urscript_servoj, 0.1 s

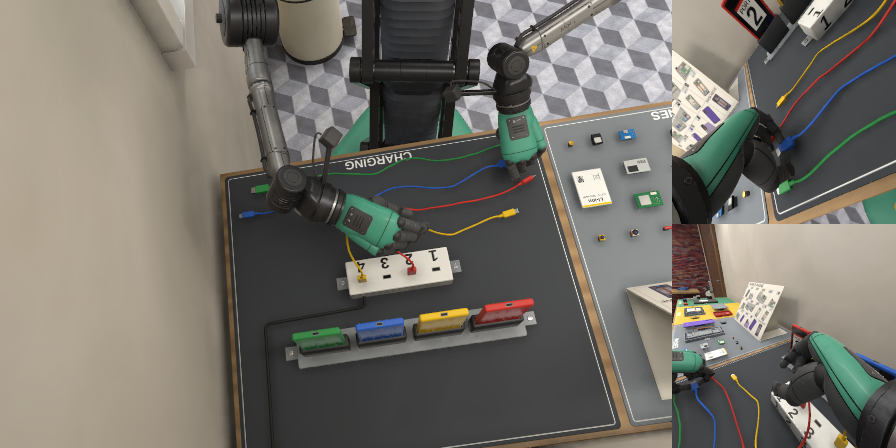R joints 19 15 -24 82 83 -64 -34, 441 16 159, -29 61 -73, 64 70 33, 13, tips 15 27 124, 15 66 125, 6 43 74, -10 40 66, -21 39 60. L joints -13 46 -49 120 -22 -74 78, 255 200 9, -4 16 -99, -97 -23 0, 4, tips 17 -33 106, 18 -60 107, 6 -43 67, -10 -40 59, -21 -40 53. Torso joints 390. Base. Camera 771 2 1021, -34 -13 -93, -10 99 -10
servoj([0.3337, 0.2636, -0.4151, 1.4232, 1.4567, -1.1181, -0.6010]) # right
rq_move(221) # right
set_thumb([0.015, 0.027, 0.124]) # right
set_index([0.015, 0.066, 0.125]) # right
set_middle([0.006, 0.043, 0.074]) # right
set_ring([-0.010, 0.040, 0.066]) # right
set_little([-0.021, 0.039, 0.060]) # right
servoj([-0.2229, 0.7977, -0.8529, 2.0905, -0.3922, -1.2924, 1.3574]) # left
rq_move(245) # left
set_thumb([0.017, -0.033, 0.106]) # left
set_index([0.018, -0.060, 0.107]) # left
set_middle([0.006, -0.043, 0.067]) # left
set_ring([-0.010, -0.040, 0.059]) # left
set_little([-0.021, -0.040, 0.053]) # left
set_torso([0.390])
set_base([0.000, 0.000, 0.0000])

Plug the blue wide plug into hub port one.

servoj([0.3238, 0.2543, -0.4224, 1.4350, 1.4540, -1.1100, -0.6071]) # right
set_index([0.014, 0.067, 0.126]) # right
set_middle([0.006, 0.043, 0.075]) # right
set_little([-0.021, 0.038, 0.059]) # right
servoj([-0.2005, 0.8522, -0.8010, 2.1565, -0.2238, -1.2458, 1.2990]) # left
rq_move(255) # left
set_thumb([0.017, -0.036, 0.105]) # left
set_index([0.018, -0.057, 0.106]) # left
set_middle([0.006, -0.043, 0.064]) # left
set_ring([-0.010, -0.041, 0.057]) # left
set_little([-0.021, -0.041, 0.051]) # left
